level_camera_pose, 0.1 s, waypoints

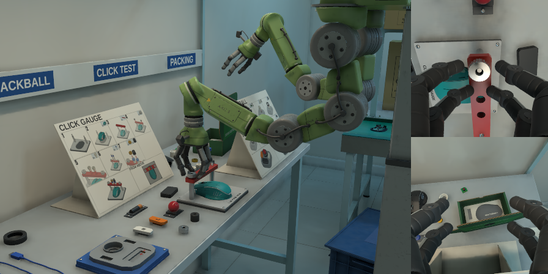R 116 197 1882, -57 74 35, 53 0 85, 74, tips 18 -45 146, 18 45 147, -18 45 147, -18 -45 147. L -33 462 1332, 0 100 0, -86 0 50, 37, tips 19 26 146, 18 -27 146, -18 -15 146, -18 17 146. Base. Camera 562, 0 25 97, 100 -1 0
R529549721443574535553500585074t500500500i500500500m500500500r500500500 L492616583500600500414500550037t500500500i500500500m500500500r500500500 B500500500

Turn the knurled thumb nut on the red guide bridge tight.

R529549720443574535552500585074m500499500 L492616583500600500413500550040i500499500m500489500r500508500
